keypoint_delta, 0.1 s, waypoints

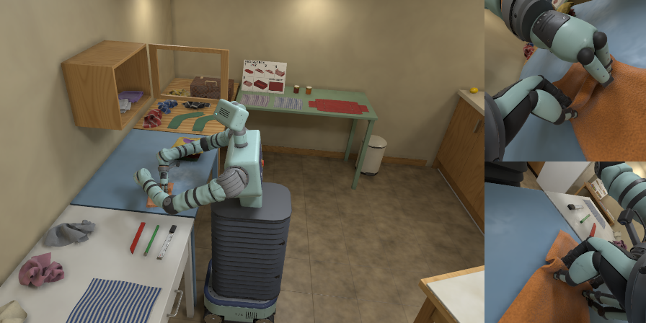R -377 1210 1554, 0 100 -3, 3 -3 -100, 4, tips 12 25 104, 18 41 105, 4 43 105. L -457 1210 1554, 0 100 4, 3 4 -100, 2, tips 13 -25 105, 18 -39 105, 3 -40 106. Base. Camera 1227, 3 54 84, 100 -5 0

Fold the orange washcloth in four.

R500498501501499495500499504t506539479i496475484m500485492 L499497499500500505500500496t505459478i496524484m502514491 B500500500
